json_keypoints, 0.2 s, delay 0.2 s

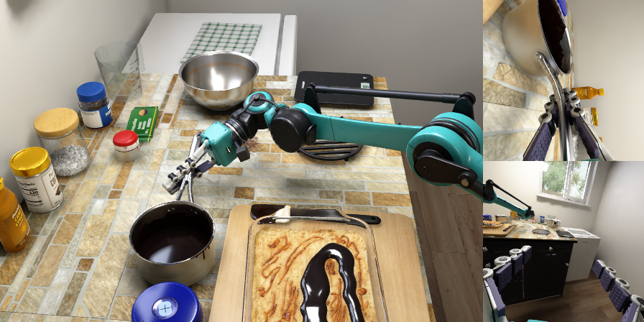R 578 -84 159, 33 94 -7, 94 -33 -6, 116. L 324 954 83, -66 68 -31, -21 23 95, 7. Camera -459 692 799, 77 11 -63, 11 -99 -4
{"right": {"points": [538.8, -197.5, 167.5, 513.8, -61.9, 162.9, 642.0, -106.8, 155.0]}, "left": {"points": [403.3, 872.1, 120.5, 320.9, 956.8, 95.7, 326.7, 950.4, 69.8]}}

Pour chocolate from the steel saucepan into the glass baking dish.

{"right": {"points": [539.0, -197.5, 167.3, 513.9, -62.0, 162.8, 642.1, -106.8, 154.9]}, "left": {"points": [402.9, 871.3, 134.0, 321.2, 954.8, 104.7, 325.7, 950.1, 85.8]}}
